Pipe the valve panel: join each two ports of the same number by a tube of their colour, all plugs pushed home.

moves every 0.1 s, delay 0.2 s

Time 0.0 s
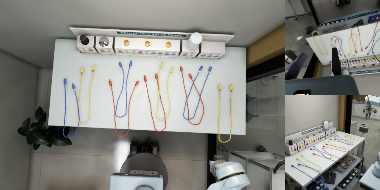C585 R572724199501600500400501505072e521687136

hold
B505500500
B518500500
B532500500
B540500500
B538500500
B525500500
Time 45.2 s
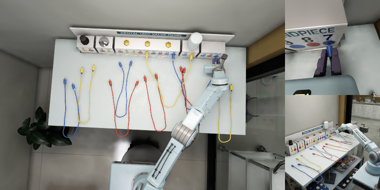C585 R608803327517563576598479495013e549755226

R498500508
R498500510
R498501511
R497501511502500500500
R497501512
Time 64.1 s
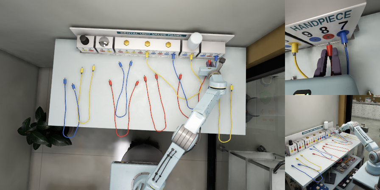C585 R598803323504563578600500495013e548746223

hold
hold
R499500502
R500500503499500500500
R500500505498500500500
R500500506
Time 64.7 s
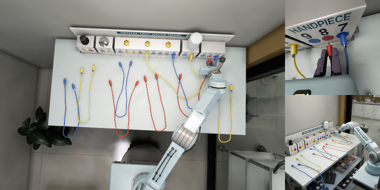C585 R598803324504563578600500495013e548747223

R500499506499501500500
R500500505
R499500506
R499500507501500500500
R498500508
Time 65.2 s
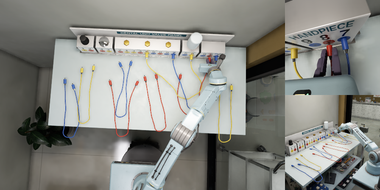C585 R598803327504565576600500494013e547752226

R498501509
R498501511502500500500
R497501513
R497501513
R497501514
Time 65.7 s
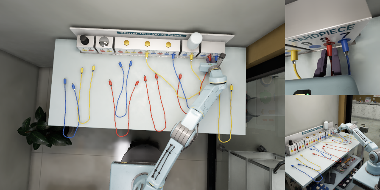C585 R598803328504565576600500494013e547754226

hold
hold
R497501508
R498501505501500500500
R500500502
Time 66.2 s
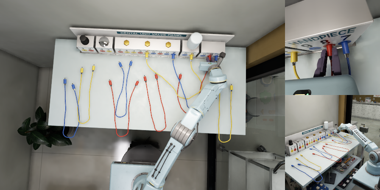C585 R598803329504565576600500494013e548756227

R500500500500500500500
R500500500
R500500500
hold
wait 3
R501500499
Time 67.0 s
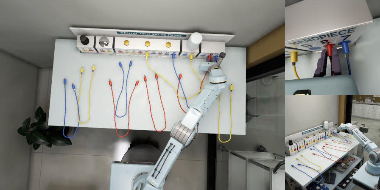C585 R598803329504565576600500495013e547754227

hold
R501500498
hold
hold
R500500500
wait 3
R500500499500500500512
hold
hold
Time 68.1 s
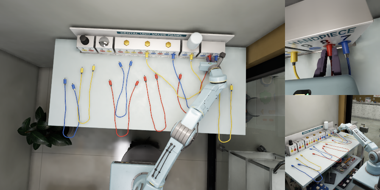C585 R598803329504565576600500494016e548754226

hold
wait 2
R501497499
R502494497
R501487493500501500500
R498483489500502500500
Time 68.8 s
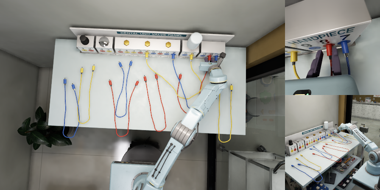C585 R599803329504565576600500494026e548754226

R490483484500505500500
R483488480500508500500
R475494478500511500500
R470500476500514500500
R470503477499513500500
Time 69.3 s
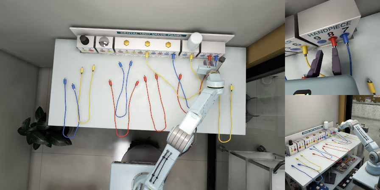C585 R592795320513564576598500483026e538734220

R475503481499509500500
R479503485500506500500
R481503487500504500500
R481503486499503500500e491486491
R478504485499500500500e480488496
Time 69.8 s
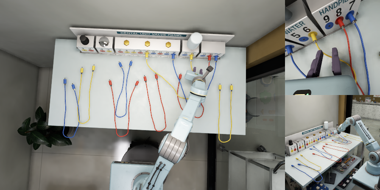C585 R580796310525564573595500467026e530721214

R475504485500498500500
R476505485501497500500
R475507484501494500500
R473511483500492500500
R477511485500494500500
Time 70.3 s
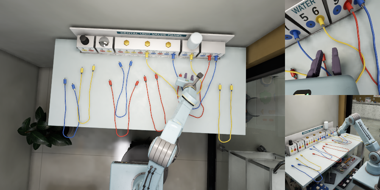C585 R567798302523564573595500470026e519715212

R484510490500497500500
R491507495
R497505498
hold
R500501500
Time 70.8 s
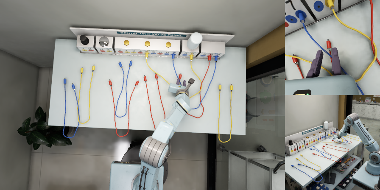C585 R558803296518564575597500477026e511714212

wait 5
R499500501
hold
R500500500
hold
R500500500500499500480
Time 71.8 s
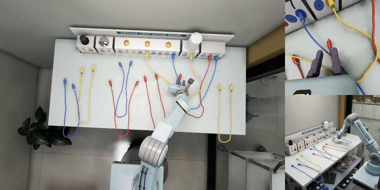C585 R558803296518564574597500477026e510714212

R500499502
R502498504
R503496507500499500500
R503495510500498500500
R504495511
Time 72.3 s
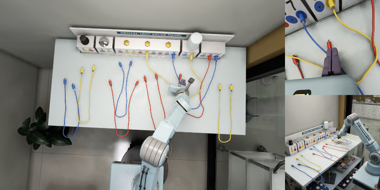C585 R558803298517564575598500478001e511714212

R504497510500498500500
R503504508
R502513506
R500519505
R499519503500500500525
